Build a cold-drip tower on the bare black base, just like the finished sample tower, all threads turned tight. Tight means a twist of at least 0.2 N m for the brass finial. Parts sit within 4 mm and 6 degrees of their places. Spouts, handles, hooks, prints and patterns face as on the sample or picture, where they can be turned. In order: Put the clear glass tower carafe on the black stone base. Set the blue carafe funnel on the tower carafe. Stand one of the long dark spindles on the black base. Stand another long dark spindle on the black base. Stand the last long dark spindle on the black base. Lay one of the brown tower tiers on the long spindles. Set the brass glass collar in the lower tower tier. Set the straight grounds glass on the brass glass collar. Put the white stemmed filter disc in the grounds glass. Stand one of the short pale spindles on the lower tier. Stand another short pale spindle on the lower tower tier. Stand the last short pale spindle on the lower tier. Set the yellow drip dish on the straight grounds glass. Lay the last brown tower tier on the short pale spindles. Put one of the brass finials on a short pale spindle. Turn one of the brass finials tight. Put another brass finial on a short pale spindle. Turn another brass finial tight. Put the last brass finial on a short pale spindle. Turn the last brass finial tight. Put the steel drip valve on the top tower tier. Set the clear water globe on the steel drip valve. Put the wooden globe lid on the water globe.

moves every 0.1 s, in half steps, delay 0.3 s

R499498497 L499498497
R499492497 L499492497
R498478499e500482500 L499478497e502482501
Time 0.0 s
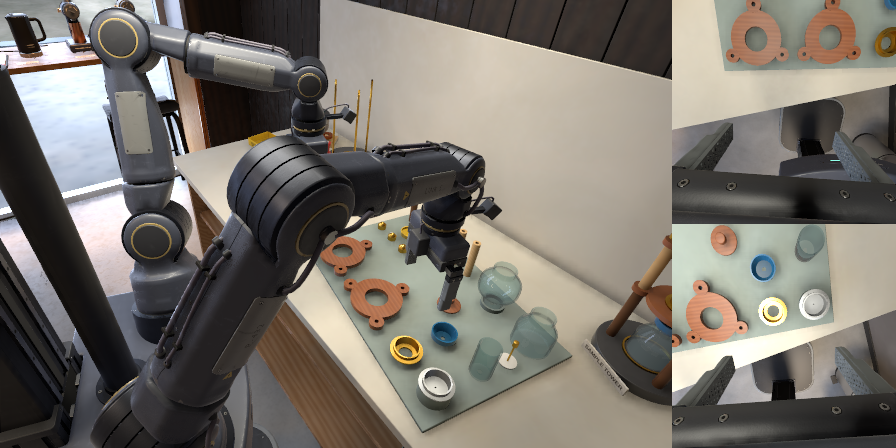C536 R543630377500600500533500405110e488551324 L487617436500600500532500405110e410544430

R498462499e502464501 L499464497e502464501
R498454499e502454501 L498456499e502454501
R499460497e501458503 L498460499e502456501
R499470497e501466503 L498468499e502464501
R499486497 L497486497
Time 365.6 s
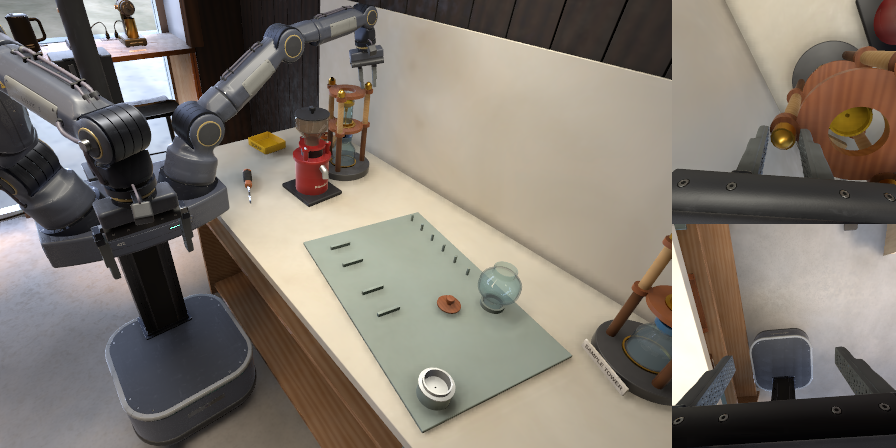C536 R423619375500600500420500440110e356541411 L531615607516598510406518472033e462569551

L496496500482396491500
L497498501483394489500
L496498500483394489500
L497498498483394489500e499502502
L496498500483394489500
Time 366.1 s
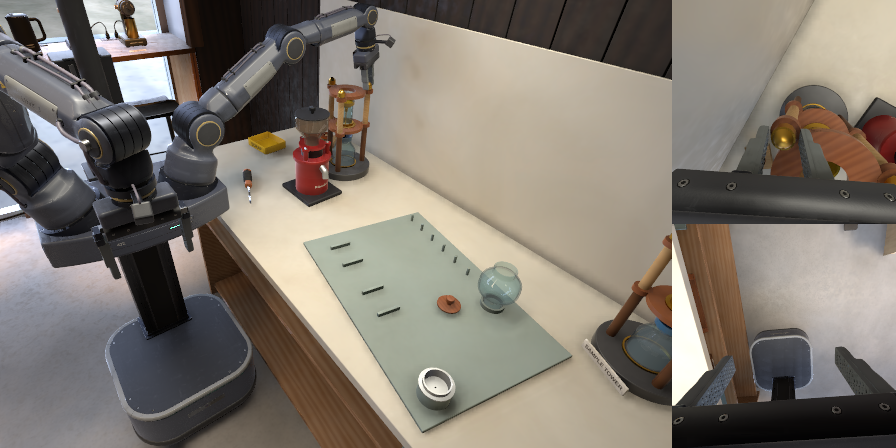C536 R424619376500600500420500440110e356541411 L531615607516598509472514405033e463569551

L496498502483396489500
L496498500482394491500
L497498498482392491500
L497498501485400490500
L497498501490436494500
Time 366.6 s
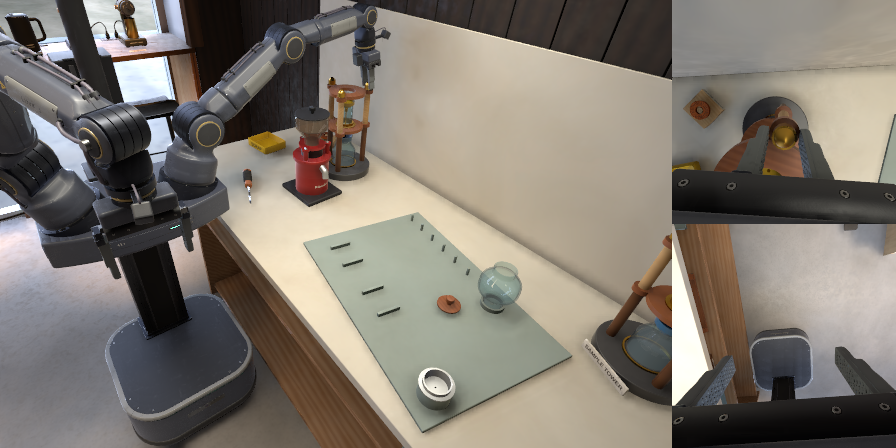C536 R423619376500600500420500440110e356541411 L531615607516598509563497422033e463569550

L496498500495476497500
hold
L494498501500500500467
hold
L497498501
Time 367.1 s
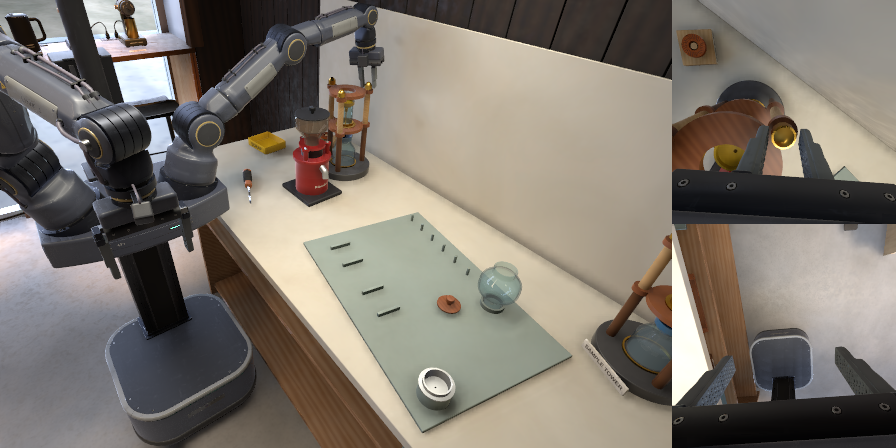C536 R423619376500600500420500440110e356541411 L531615607516598509591489460033e464569550

hold
hold
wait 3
L497498501508546503500
L497498501515590507500
L497498501518610509500
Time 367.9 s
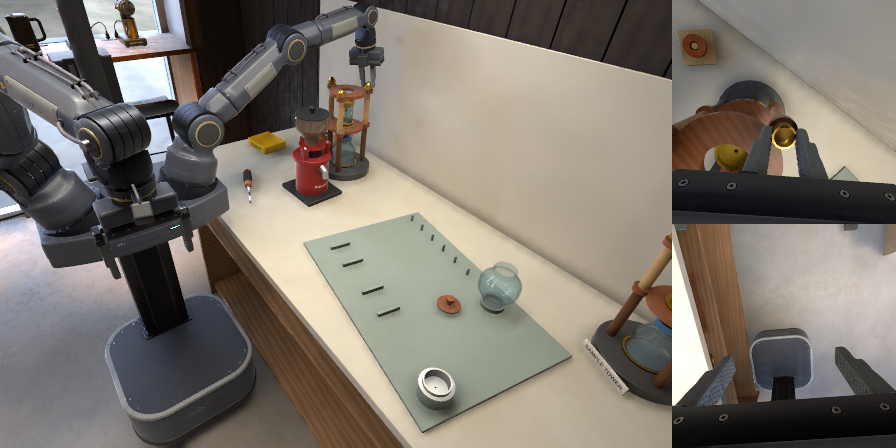C536 R423619375500600500420500440110e356541411 L531615607515598509591489460025e464570550

L497498501517606511500
L497500501510570506500
L496500500505528503500
hold
hold
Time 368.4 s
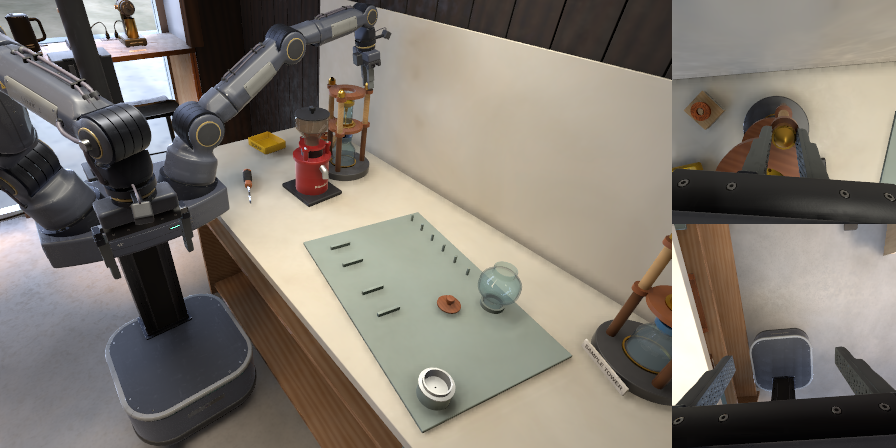C536 R424619376500600500420500440110e356541411 L531615607516598509536503407027e463570551

L496498500500500500510
L496498500500500500506
hold
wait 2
L497498501
L497494501
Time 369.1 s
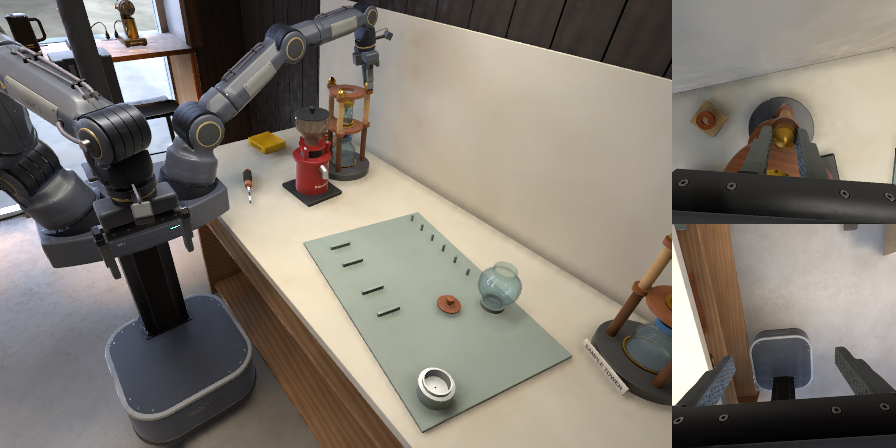C536 R424619376500600500420500440110e356541411 L531615607516598509533504406032e463569551

L495468497
L488444492501500498500
L473456483
L459482471
L455498466
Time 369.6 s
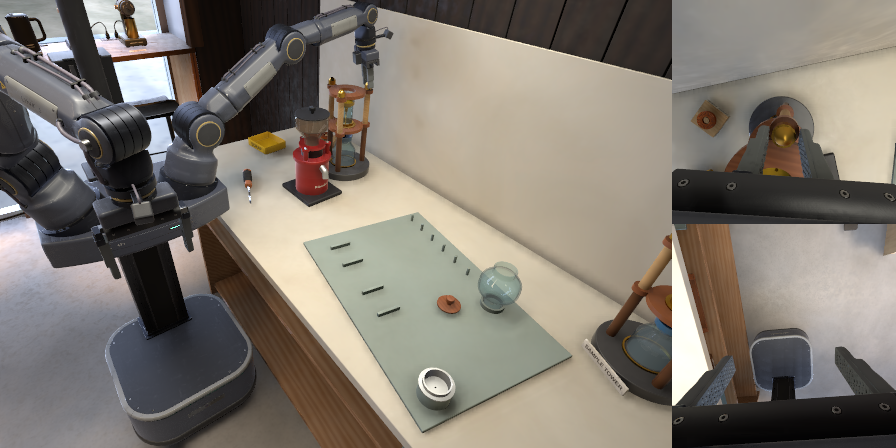C536 R424619376500600500420500440110e356541411 L531611607516598510533504406032e463569551

L467500474
L483500489
hold
hold
hold
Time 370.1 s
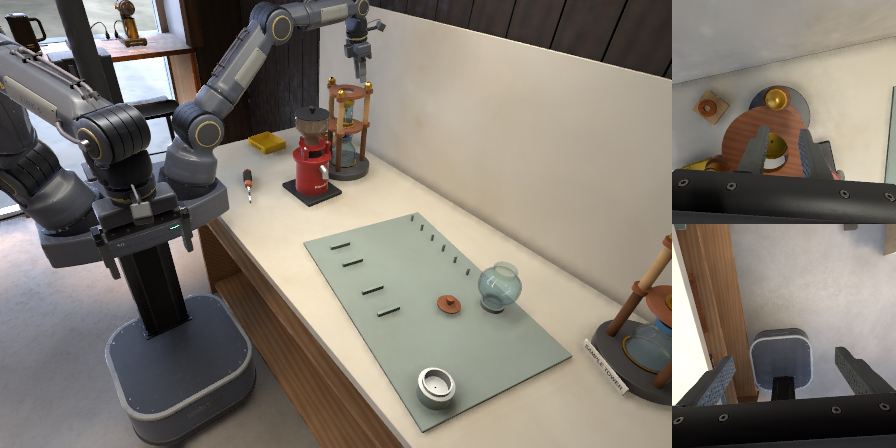C536 R423619375500600500420500440110e356541411 L523608600516598510533504406032e455554542

B505500500
B517500500
B533499500
B546499500
B554499500
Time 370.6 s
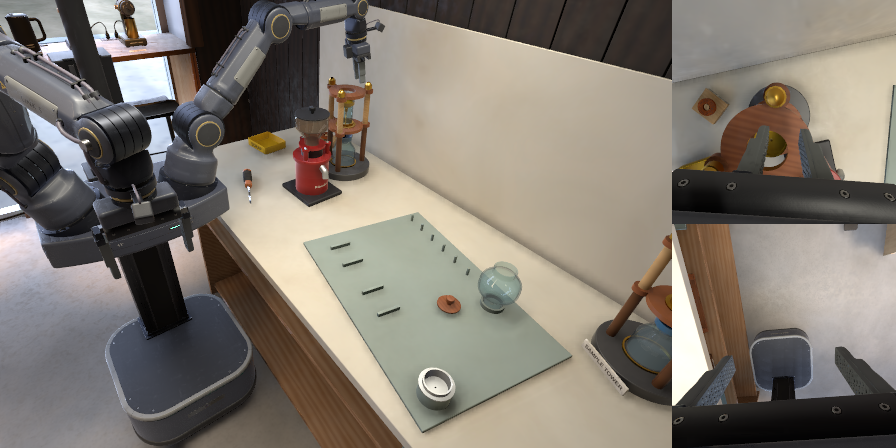C536 R424619375500600500420500440110e358541409 L523608600516598510533504406032e456554540

B559499500
B557499500
B552499500
B542499500
B527499500
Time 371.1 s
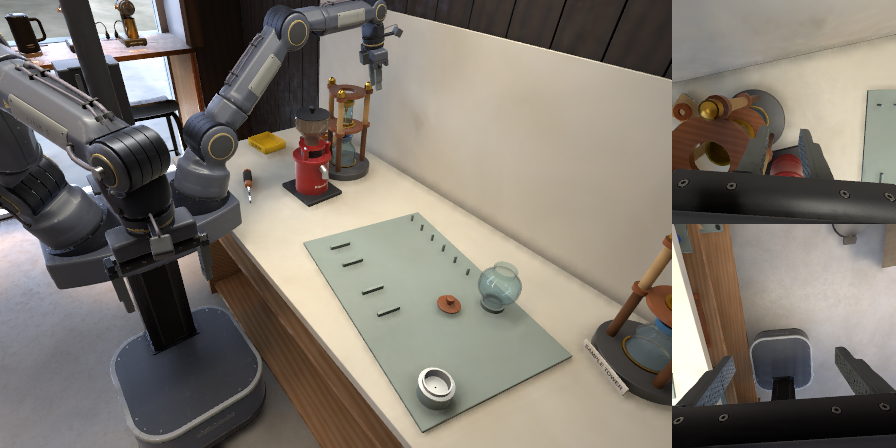C536 R440619353500600500420500440110e374541387 L539608578516598510533504406032e472554518

B512499500
hold
hold
hold
hold
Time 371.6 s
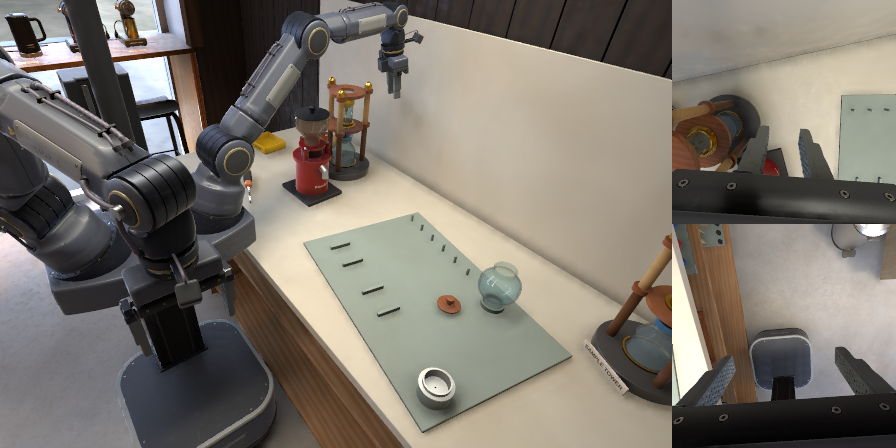C536 R449619340500600500420500440110e381541377 L548608565516598510533504406032e479554508

hold
hold
hold
hold
hold
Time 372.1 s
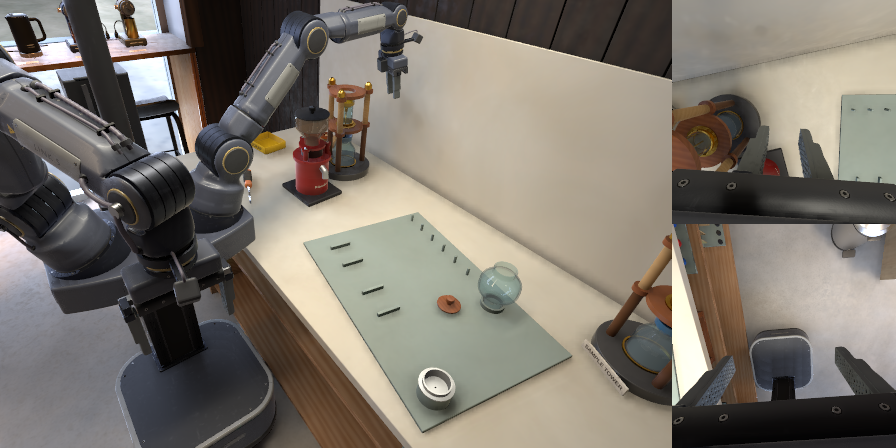C536 R448619341500600500420500440110e381541376 L548608565516598510533504406032e480554508

L500506455
L505514408
L506518383
L510522388
L517526392
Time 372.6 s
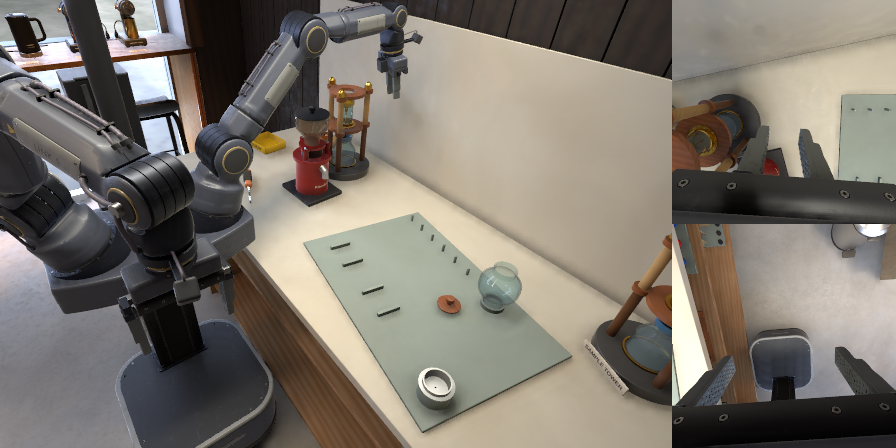C536 R448619341500600500420500440110e381541377 L548609560516598510533504406032e477549502

L520526391
L523526391498500499500
L524524392
L526526393
L525526395497500501540
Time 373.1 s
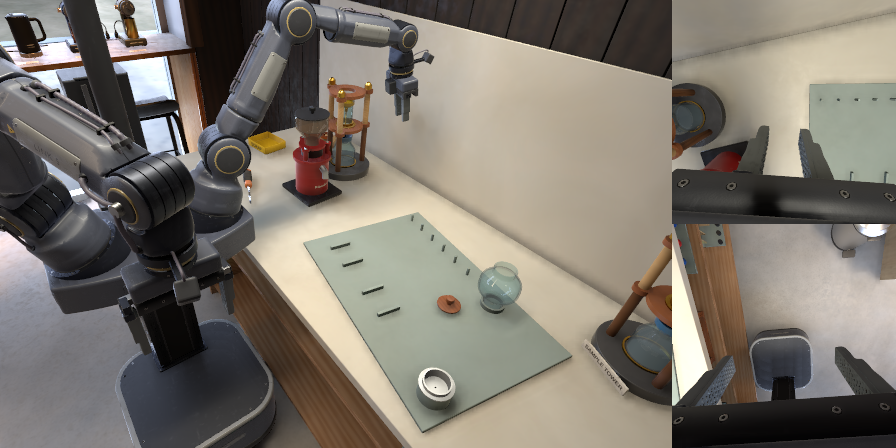C536 R448619341500600500420500440110e381541377 L553616530516598510533504406032e472542493

L526528393497500501540
L526528393498500499540
L524526392499502497540
L522526393500502496539
L518526395e526514481
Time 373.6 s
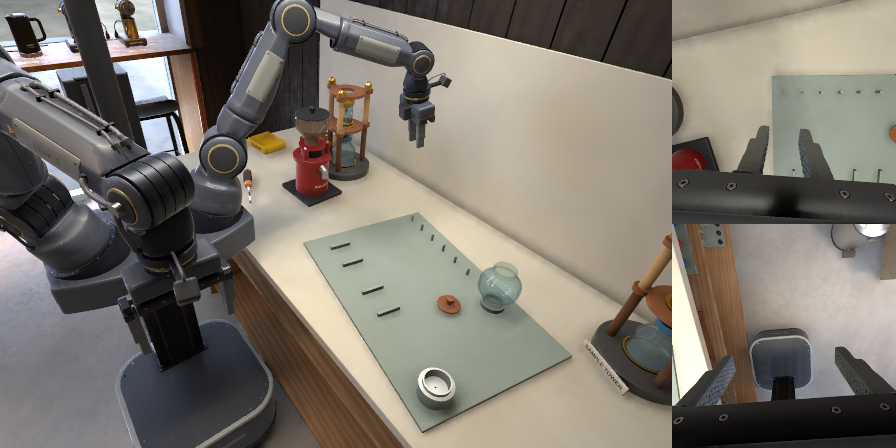C536 R448619341500600500420500440110e381541377 L560623502516598509533503406032e476543488

L516528394502500494500e527516480
L514530390502502494500
L509528389502502494500
L504526391502502494500
L498528392500502493500
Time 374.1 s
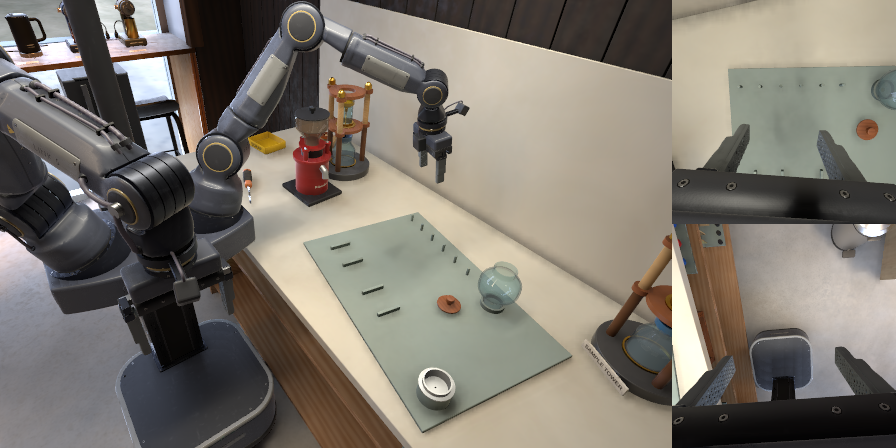C536 R448619341500600500420500440110e381541377 L566631473520597510533503406076e483547482

L494528394500502493500
L489530391502502494500
L485530390502502494500
L480528394500500493500
L477528392500500493500
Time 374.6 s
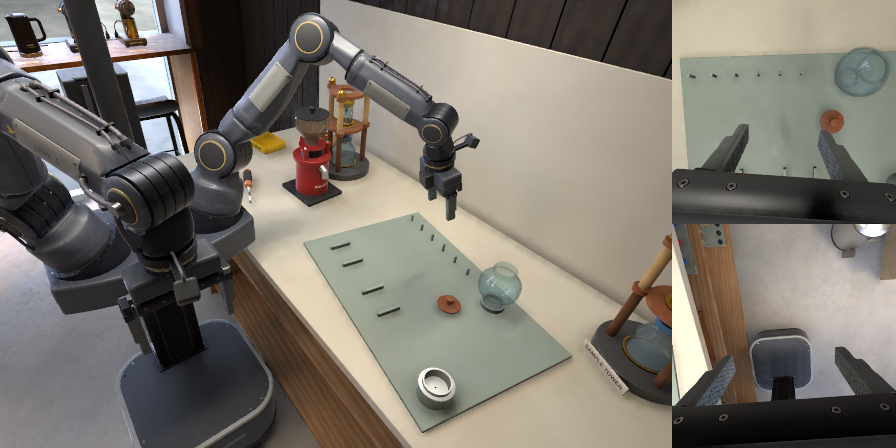C536 R448619341500600500420500440110e381541377 L567639444526596510531502405076e489551470

L475530394502502494500
L473530394500502496500
L472528396500502496500e512530437
L472528396500502493500
L474530396500502493500
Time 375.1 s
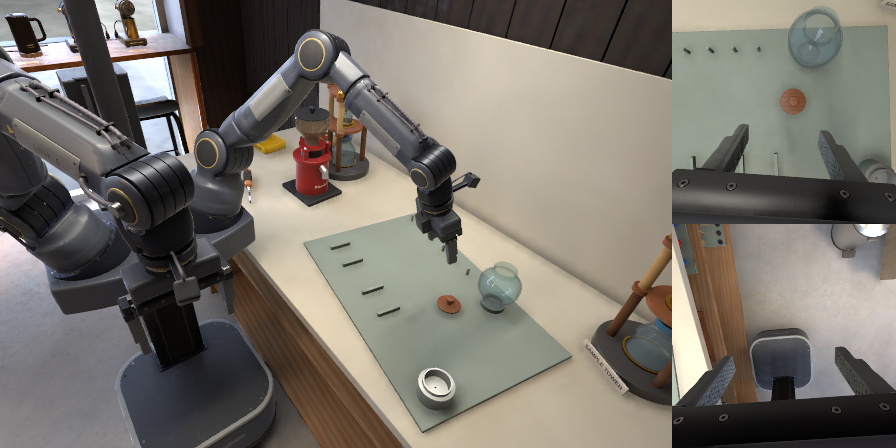C536 R448619341500600500420500440110e381541377 L562648416531595511531502405076e492556454

L475532394502502494500
L478532393502502494500
L481532393500502493500
L486532396500500493500
L490536394502500494500
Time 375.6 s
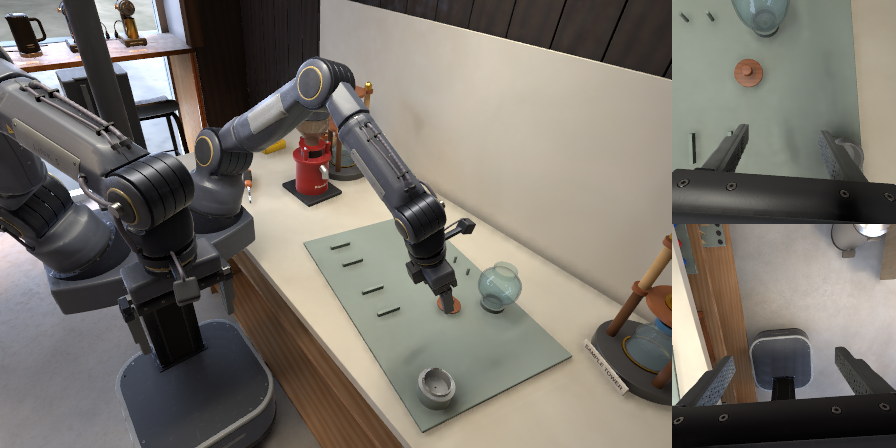C536 R448619341500600500420500440110e381541377 L556656387535593512529501404076e493566434

L493536400500502496500
L496522440
L497506482
L499498502499500497500
hold
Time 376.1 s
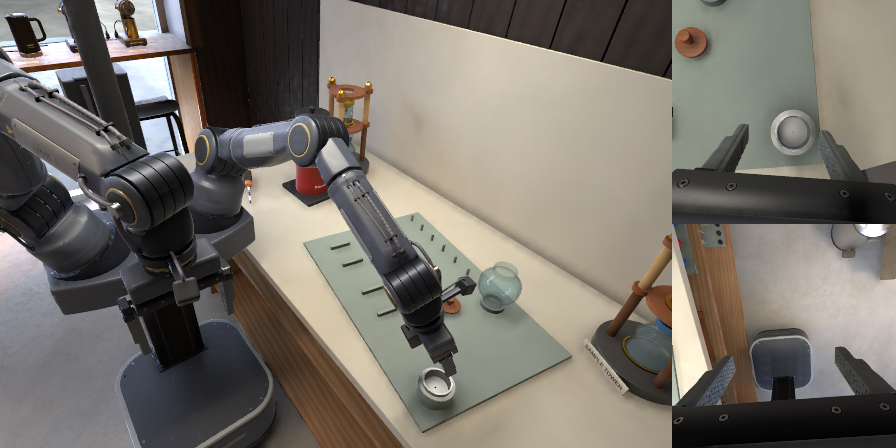C536 R448619340500600500420500440110e381541377 L553666360540591513529501404076e490585415

hold
L499498502
hold
L501496503
hold
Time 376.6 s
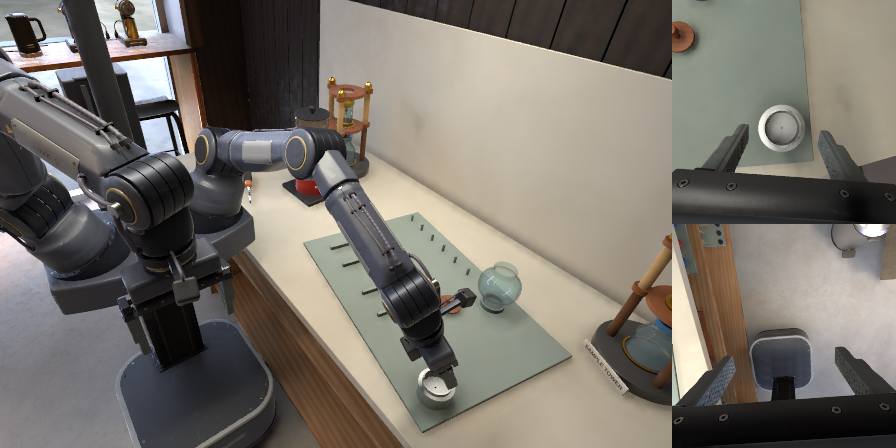C536 R448619341500600500420500440110e381541377 L553666359541591512528500404076e490585415

L501496503
hold
hold
hold
L504540505
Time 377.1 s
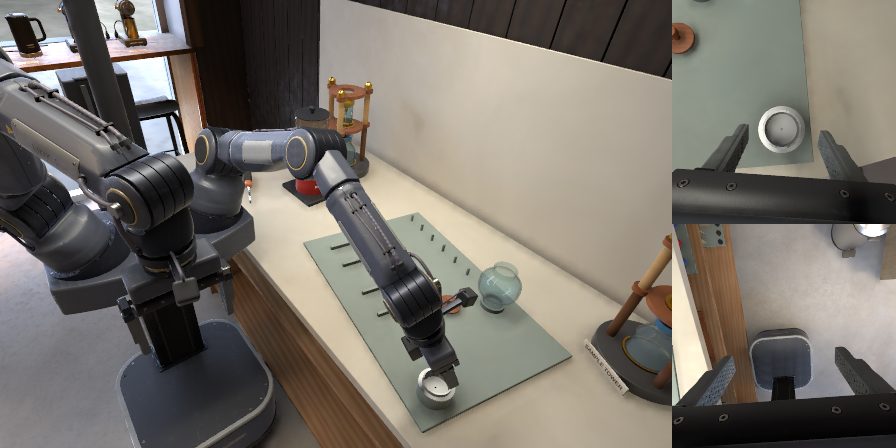C536 R448619341500600500420500440110e381541377 L554666360541591512529500404076e490585415

L509580508
L509584508
L507558504
L503526502
hold
hold
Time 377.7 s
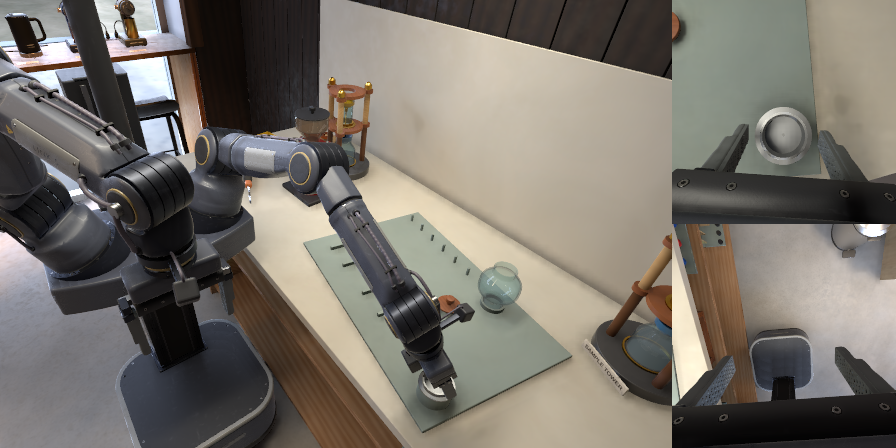C536 R448619340500600500420500440110e381541377 L556680361540591513529501404076e492594413

L497498501500500500460
L497498501500500500460
L497498501500500500460
hold
hold
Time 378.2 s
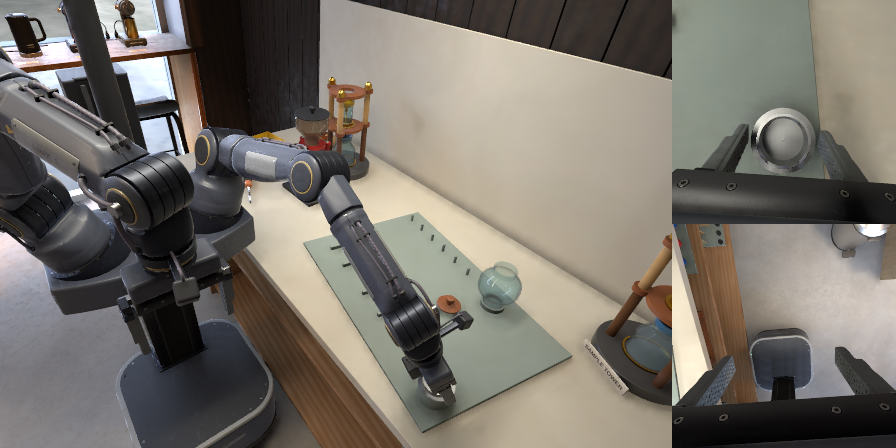C536 R448619341500600500420500440110e381541377 L556682361540591513529500404076e492595412

L498498503500500500460
L499498502500500500490
L499498502498500499490
L499494502498500499490
L499476502
L497454501500500500500e502480511
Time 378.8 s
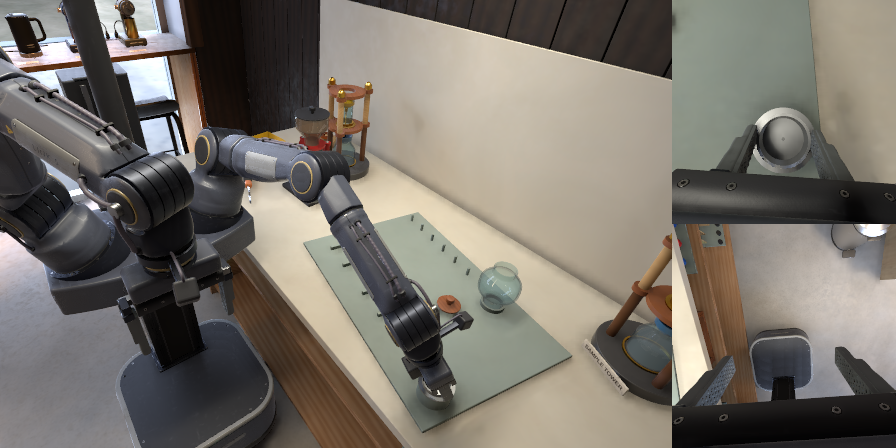C536 R448619341500600500420500440110e381541377 L556682361540591513529501404058e492595413

L497440501
L496442502
L497462501
hold
hold
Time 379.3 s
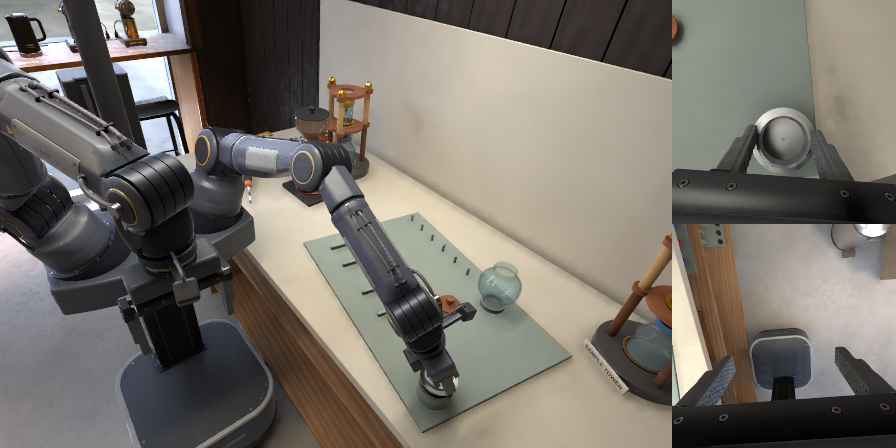C536 R448619341500600500420500440110e381541377 L556673361541591512529500404058e492589415

hold
L499450509500502500500
L501406517500504500500
L502382530
L504394545500502500500
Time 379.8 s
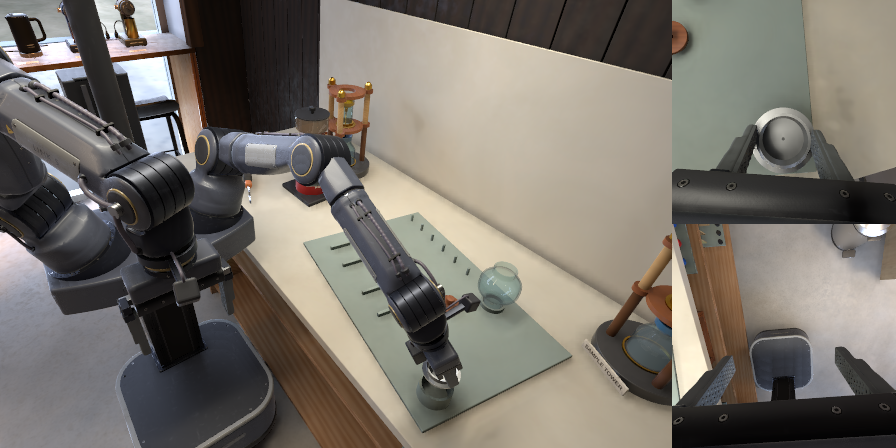C536 R448619340500600500420500440110e381541377 L556670361540591512528500404058e492586416

L509404560500504500500
L511412571
L512422581500504500500
L514428590
L517438596501504498500
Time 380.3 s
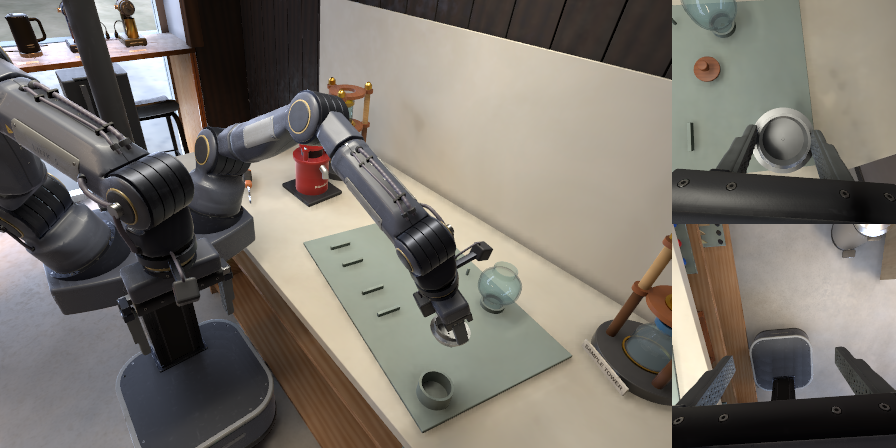C536 R448619341500600500420500440110e381541377 L558643372541591510525500403058e490566429

L517444599
L517452599500502500500e495464575
L517454603500504500500
L517462603
L517464606500504500500
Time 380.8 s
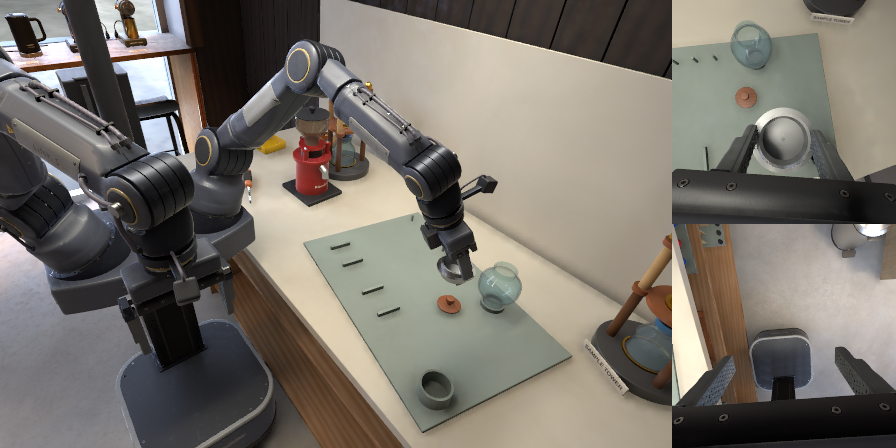C536 R448619341500600500420500440110e381541377 L563627396542590509522500402058e488552450

L516468608
L516470608502502501500
L515474607502502501500
L513478609500504500500
L510480611
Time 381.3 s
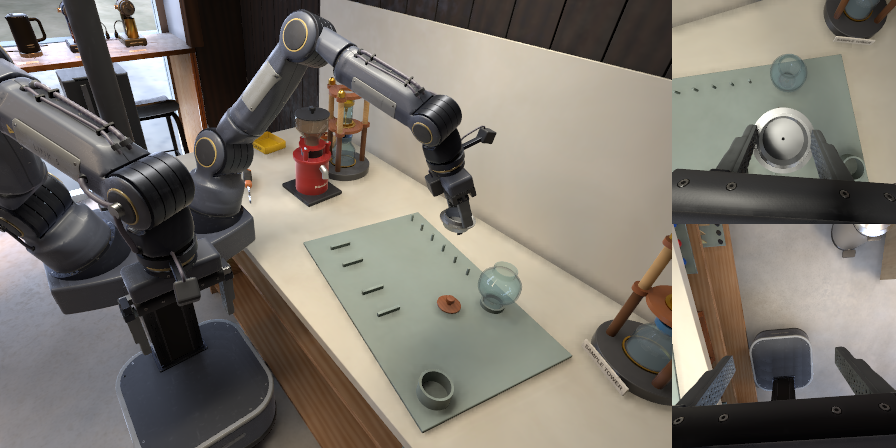C536 R448619341500600500420500440110e381541377 L568619424541591508519500402058e483545467

L506480609501504498500
L502482611
L501484613500504500500
L498484610
L496486614500504500500
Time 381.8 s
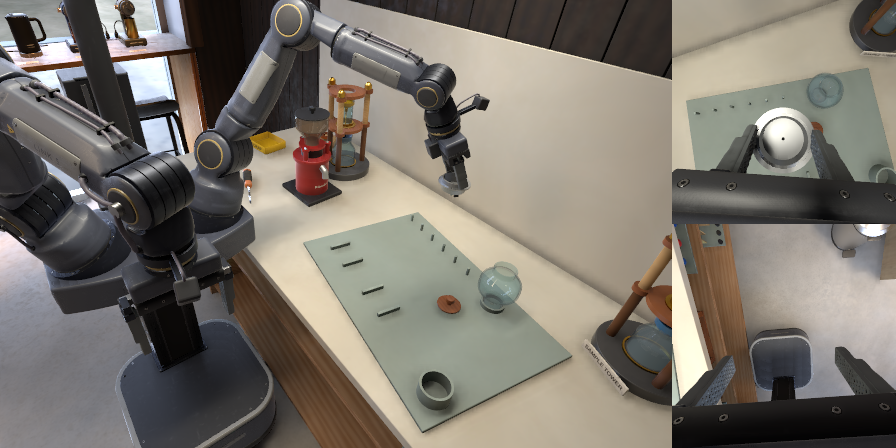C536 R448619341500600500420500440110e381541377 L572614452542591507515500401058e476541479

L489488609
L485486612501504498500
L480486609
L476488611500502500500
L471488608500504500500
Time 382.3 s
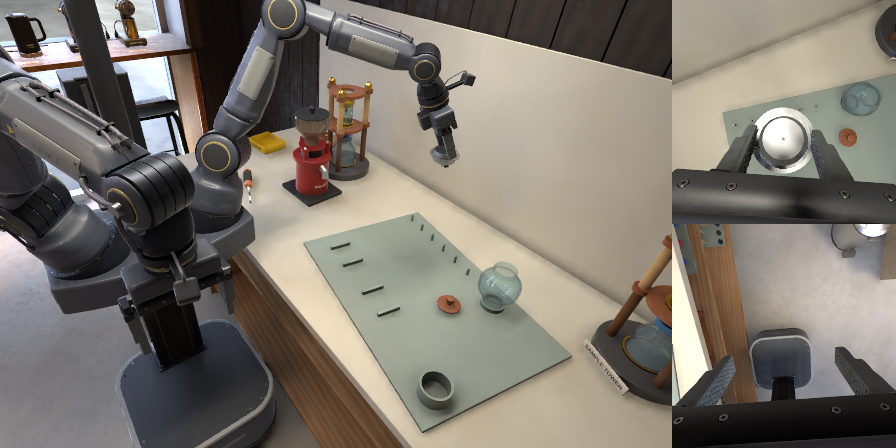C536 R448619341500600500420500440110e381541377 L571611482542591505512500401058e470539486

L467488607
L463488605
L462488604500502500500
L459488604
L453490606
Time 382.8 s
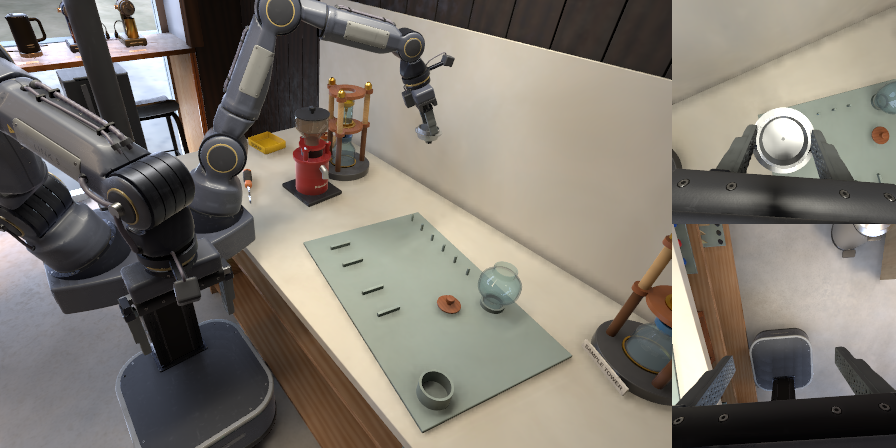C536 R448619341500600500420500440110e381541377 L565609511542591504509500400058e466538489

L451490602
L448490602
L447490601
L447490601
L446490599e509518534
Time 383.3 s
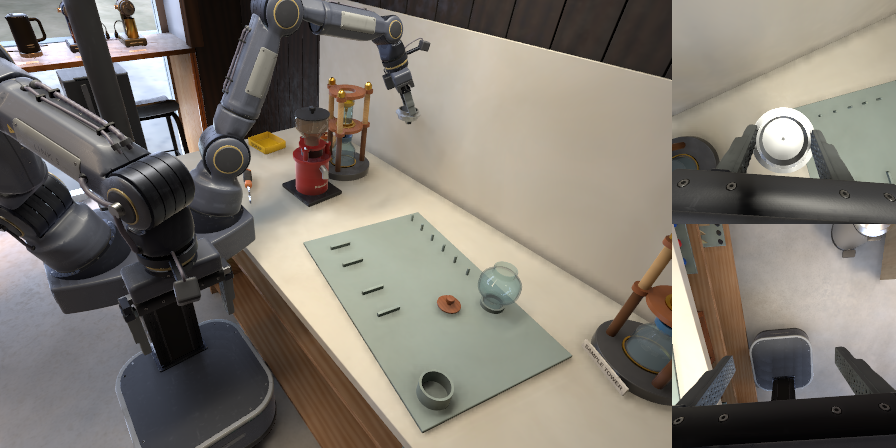C536 R448619341500600500420500440110e381541377 L554607538542591503508500400058e466539492

L443492599
L440492597
L440492597
L438492596503500499500
L436492596
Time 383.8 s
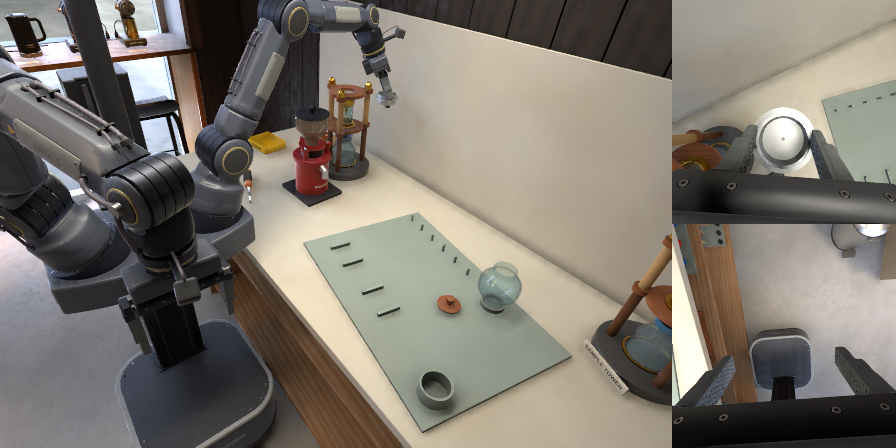C536 R448619341500600500420500440110e381541377 L540605565542591503508500400058e469544501

L434492591
L433494590
L425496590
L429496581
L455496547
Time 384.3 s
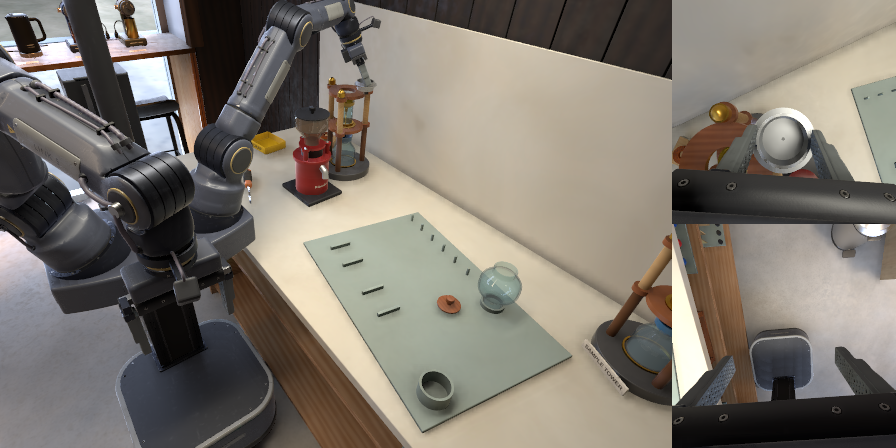C536 R448619341500600500420500440110e381541376 L524604589542591504508501400058e470554516

L482496517
hold
hold
hold
L498498499498500499500
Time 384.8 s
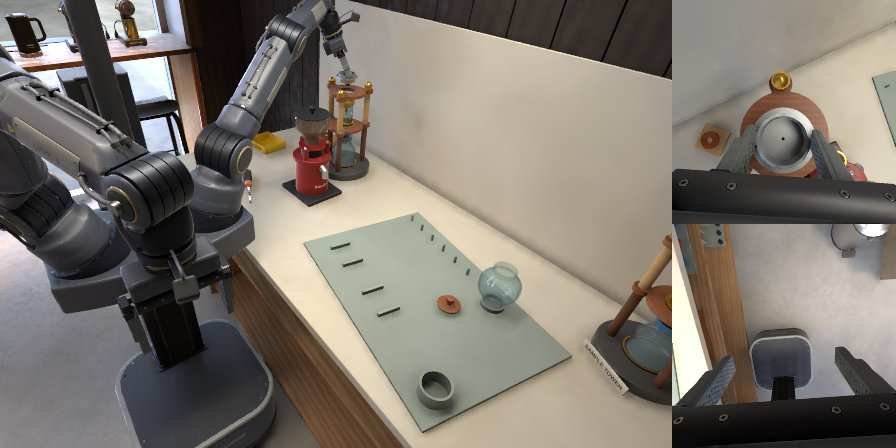C536 R448619341500600500420500440110e381541377 L513604603542591504508501400058e466561526

L499504497
L500514496
L503522495
L501524498
L498526499
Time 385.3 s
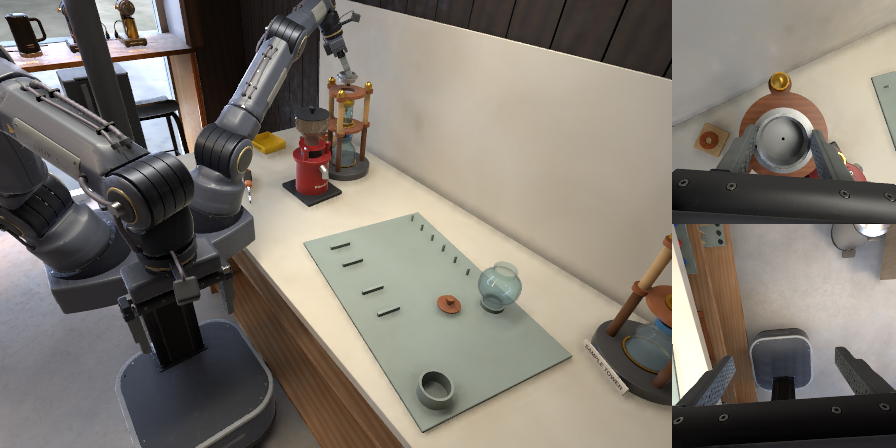C536 R448619341500600500420500440110e381541377 L513605603542591504508500400058e467560526

L498526499
L497520498
L496508500
hold
hold
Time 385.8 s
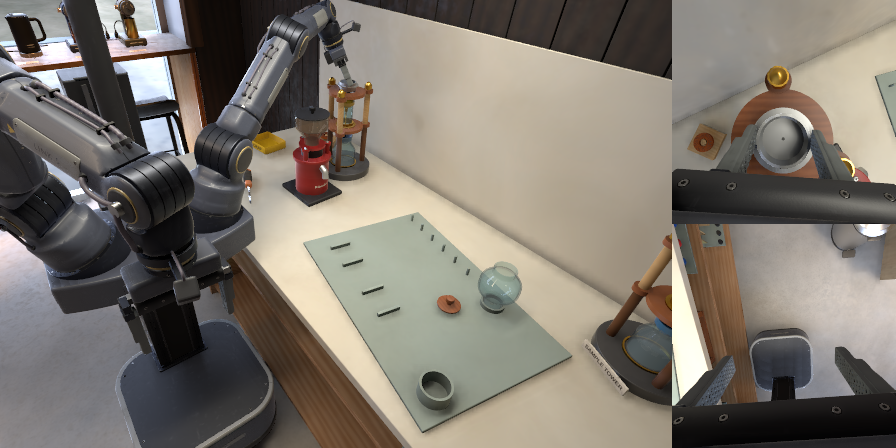C536 R448619341500600500420500440110e381541377 L514612603542591503508500400058e468560525

L497500498
L497502498
L498504499
hold
hold
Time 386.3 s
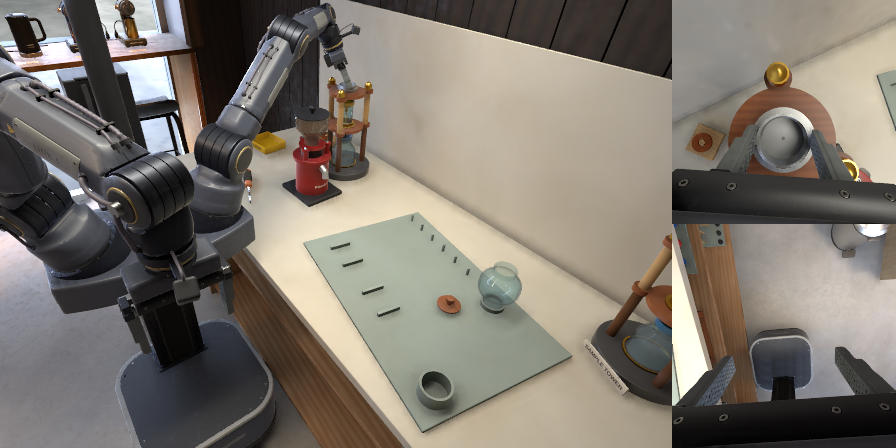C536 R448619341500600500420500440110e381541377 L513613602542591504508500400058e468560525

hold
L500506500
L499514502500500500511
L500512500
L500512500
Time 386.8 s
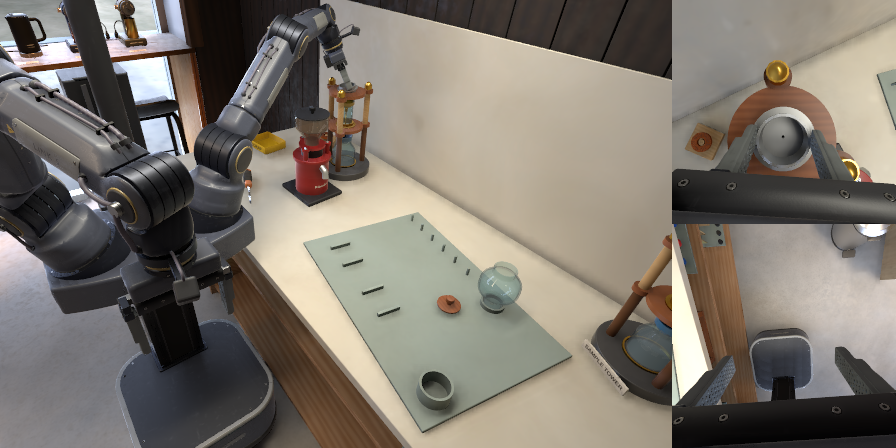C536 R448619341500600500420500440110e381541377 L513614602542591503508500400058e468560525

hold
L498504499
L496478495
L499450487
L523452460500504500500
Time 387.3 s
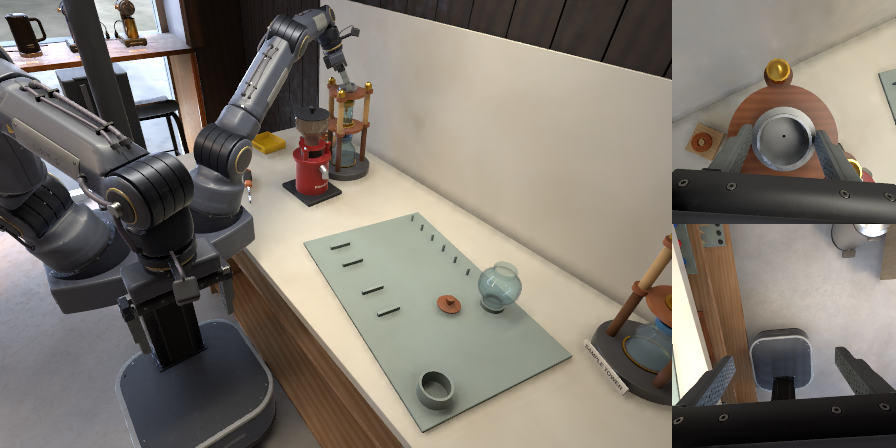C536 R448619341500600500420500440110e381541377 L513614602542591504508500400068e468560525

L556480431500506500500
L576502416500506500500
L575506413502506501500
L570508414501506503500
L567510410499506502500
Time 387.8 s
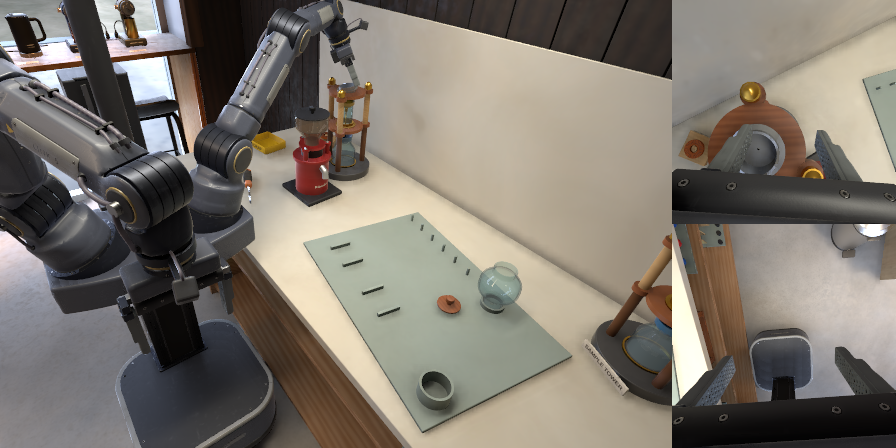C536 R448619341500600500420500440110e381541377 L524608590542591502505500400069e470554516

L566512409500506500500
L564512408500506500500
L562514407499506502500
L561516406499506502507
L556518405500506500500
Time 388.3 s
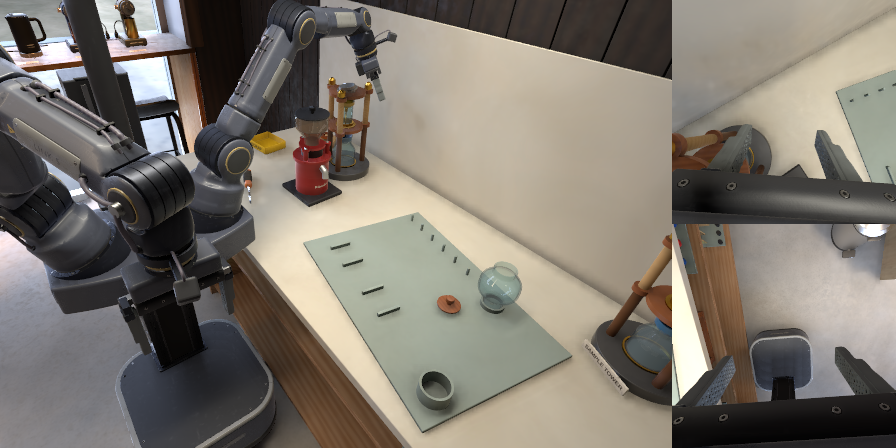C536 R448619341500600500420500440110e381541377 L542611566541591500500500400069e473547503

L553518406500506500500
L554518401500506500500
L551520402500506500500
L548520403500506500500
L546522399499506502500
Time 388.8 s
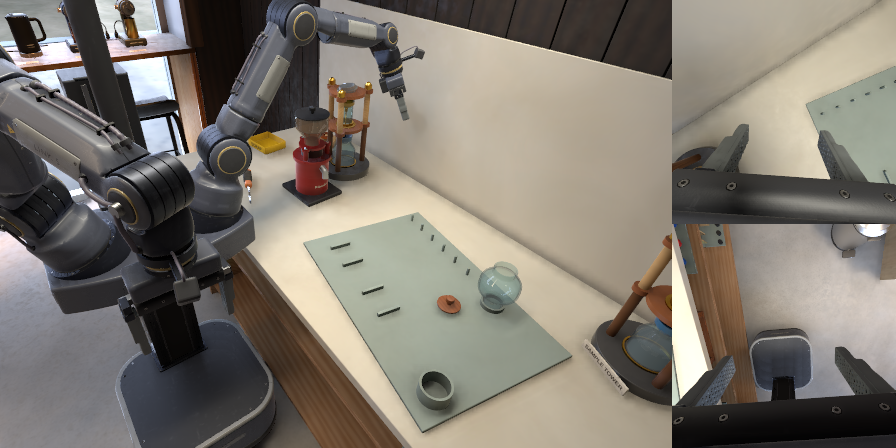C536 R448619341500600500420500440110e381541377 L558616541540592498494500400076e474544496

L543522399499506502500
L542524398500506500500
L540522397500506500500
L537522398500506500500
L536524400500506500500
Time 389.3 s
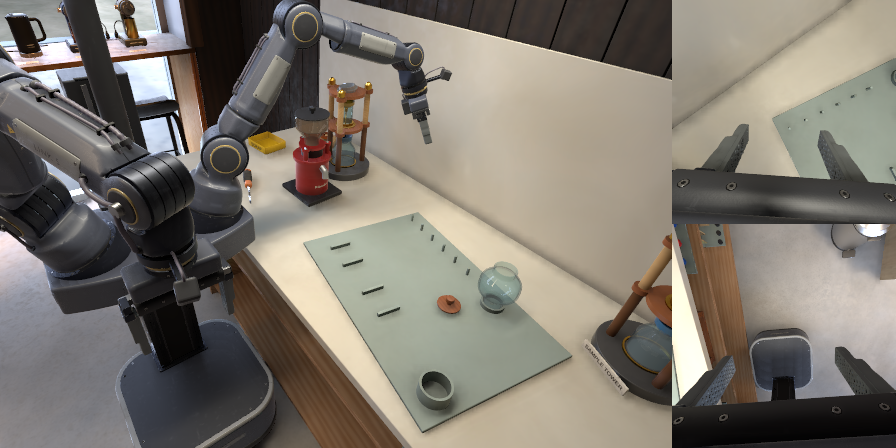C536 R448619341500600500420500440110e381541377 L571623514539592496489500401076e478545490

L535524397500506500500
L534524396500506500500
L532524395499506502500
L532526395499506502500
L532526395500506500500
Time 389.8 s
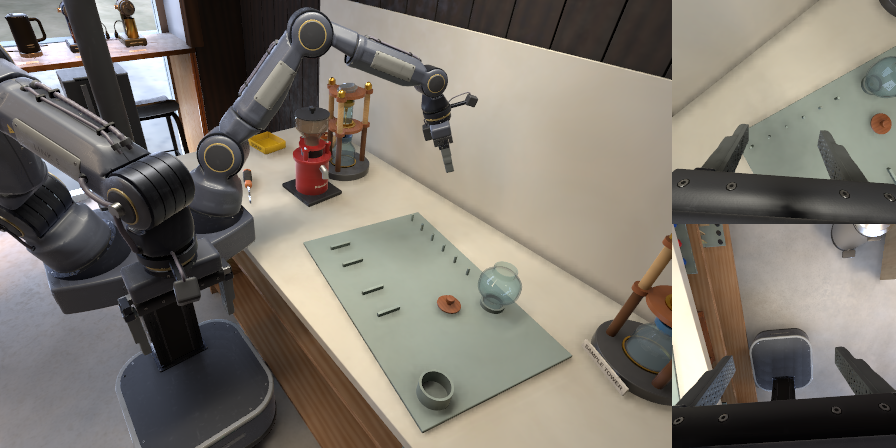C536 R448619341500600500420500440110e381541377 L582630486538592494483500401076e485549483

L531526396500506500500
L533524397500506500500
L534526396
L534526396500504500500
L535528394
